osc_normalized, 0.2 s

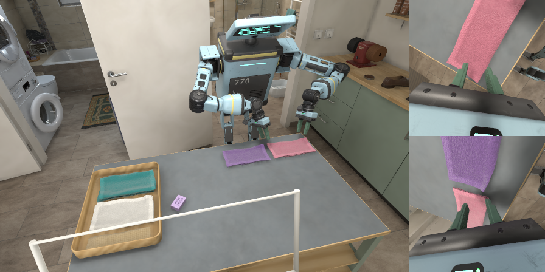R 435 -6 81, 31 27 -91, -88 -29 -38, 39. L 431 221 81, 33 -24 -91, -92 -28 -26, 39. Base. Camera 1446 -496 910, -79 11 -60, 17 98 -4

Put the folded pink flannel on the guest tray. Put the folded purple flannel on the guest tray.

[0.036, -0.073, 0.003, -0.084, 0.012, 0.156, 0.24, 0.030, -0.043, 0.006, -0.015, 0.084, 0.178, 0.28, 0.000, 0.000, 0.000]
